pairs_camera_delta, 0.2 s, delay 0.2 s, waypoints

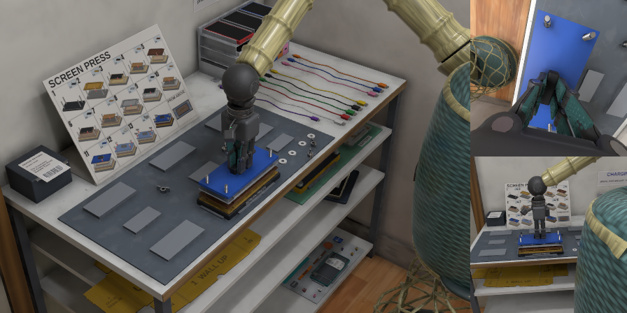R 13 13 1688, 0 80 60, -79 -36 49, 18. Base. Camera 1107, 0 -81 -59

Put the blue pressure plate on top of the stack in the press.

position x=+0 y=+0 z=-1 rotation rx=+0.1 ry=+0.0 rz=+0.0 grip=+13 | base forward=+0 left=+0 turn_left=+0.0
